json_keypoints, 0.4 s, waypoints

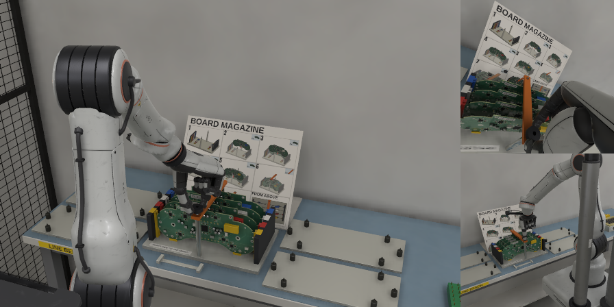R 560 68 169, -1 -1 -100, 90 -44 0, 12, tips 22 42 176, 22 88 178, 10 64 89, -14 60 80, -31 60 72. Base. Camera -508 -430 920, 83 31 -45, 35 -94 -1
{"arm": {"points": [560.3, 69.1, 289.4, 544.9, 75.5, 169.5, 574.1, 61.3, 169.4], "thumb": [21.7, 42.3, 176.4], "index": [22.2, 87.9, 178.4], "middle": [9.6, 64.2, 88.6], "ring": [-14.1, 60.4, 79.7], "little": [-31.1, 59.5, 72.4]}, "base": [0.0, 0.0, 0.000]}

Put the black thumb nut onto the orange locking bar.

{"arm": {"points": [560.3, 69.1, 287.4, 550.7, 73.1, 167.5, 568.4, 63.8, 167.4], "thumb": [23.1, 54.1, 173.2], "index": [23.9, 75.8, 175.1], "middle": [9.6, 64.2, 88.5], "ring": [-14.8, 60.2, 79.8], "little": [-30.5, 59.5, 72.3]}, "base": [0.0, 0.1, 0.000]}
